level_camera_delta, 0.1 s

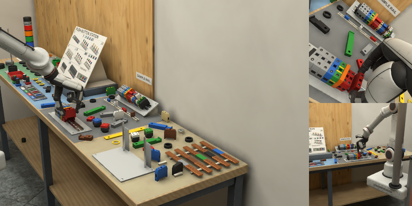R -383 688 1779, 0 100 -1, 84 1 55, 27, tips 21 33 176, 21 98 178, 9 64 89, -14 60 79, -31 60 72. Base. Camera 1532, 0 34 94, 100 0 0

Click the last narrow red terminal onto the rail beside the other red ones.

R499502501501501500485t502527493i503475493m500500500r500500500l501500500 B500500500
